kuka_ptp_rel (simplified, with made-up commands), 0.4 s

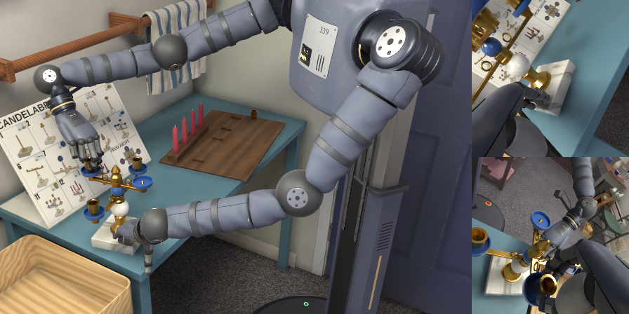R joints 62 20 -41 34 79 -100 -109, 605 -234 223, 0 -1 -100, -42 91 -1, 23, tips 15 26 124, 24 65 125, 6 63 125, -10 40 66, -22 39 59. L joints 33 0 -42 46 68 -48 -79, 533 -65 36, 11 -15 -98, -10 98 -16, 96, tips 15 12 123, 21 -106 124, 4 -107 125, -13 -107 122, -28 -104 102. Torso joints 848. Base. Camera 735 935 882, -36 -79 -49, -91 40 3

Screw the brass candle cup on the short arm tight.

R: PTP_REL {A1 -17.09, A2 10.49, A3 9.38, A4 31.79, A5 -4.93, A6 21.13, A7 48.19}
R: GRIP(4.0)
R: SET_thumb({thumb_x 1.2, thumb_y 11.6, thumb_z -3.5})
R: SET_index({index_x -0.9, index_y -5.4, index_z -1.6})
R: SET_middle({middle_x -1.0, middle_y -4.9, middle_z -2.9})
R: SET_ring({ring_x 0.1, ring_y 0.0, ring_z -4.7})
R: SET_little({little_x 0.9, little_y -0.1, little_z -4.3})
L: PTP_REL {A1 -0.03, A2 0.11, A3 0.12, A4 0.00, A5 0.21, A6 -0.07, A7 -0.24}
L: GRIP(95.9)
